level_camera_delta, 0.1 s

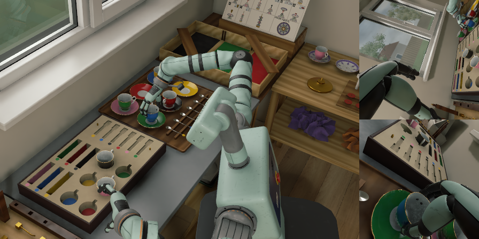R -34 1197 1478, 1 100 0, -77 1 -64, 52, tips 13 7 105, 20 72 106, 5 72 105. L -123 930 742, -54 77 34, 18 50 -85, 81, tips 13 10 103, 18 -89 104, 3 -90 105. Camera 1259, 4 64 77, 100 -7 0

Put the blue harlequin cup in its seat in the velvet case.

R498472496500500500485t500514499i499492500m500491499 L500500500t500500500i500500500m500500500
